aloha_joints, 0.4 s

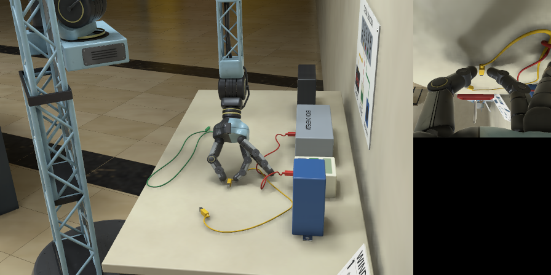R joints 38 61 -4 117 -98 30 91, 361 -479 807, -29 -48 -83, 84 -55 3, 19, tips 0 -22 176, 30 125 157, 0 20 178, -30 124 156. Torso joints 652. Base. Camera -224 -1783 1579, 33 85 -41, 92 -39 -5
[0.668, 1.068, -0.076, 2.048, -1.709, 0.525, 1.590, 0.12, 0.000, -0.022, 0.176, 0.030, 0.125, 0.157, 0.000, 0.020, 0.178, -0.030, 0.124, 0.156, 0.652, 0.000, 0.000, 0.000]

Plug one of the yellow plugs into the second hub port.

[0.666, 1.076, -0.076, 2.044, -1.718, 0.525, 1.601, 0.12, 0.000, -0.022, 0.176, 0.030, 0.124, 0.157, 0.000, 0.020, 0.178, -0.030, 0.124, 0.156, 0.652, 0.000, 0.000, 0.000]
